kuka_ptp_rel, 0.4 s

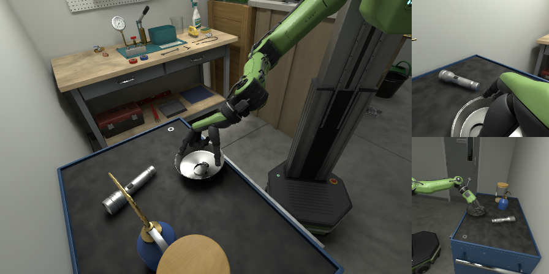R joints 9 45 84 -72 117, 519 -584 72, 57 -14 -81, -23 -97 0, 69, tips 15 -10 124, 15 105 124, 6 44 74, -10 40 66. Torso joints 865. Camera 895 -473 491, -73 -17 -66, -18 98 -6

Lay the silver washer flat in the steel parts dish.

PTP_REL {A1 -2.09, A2 1.56, A3 0.73, A4 2.79, A5 0.96}
GRIP(61.3)
SET_thumb({thumb_x 0.0, thumb_y 11.2, thumb_z 0.8})
SET_index({index_x 0.3, index_y -6.6, index_z 0.4})
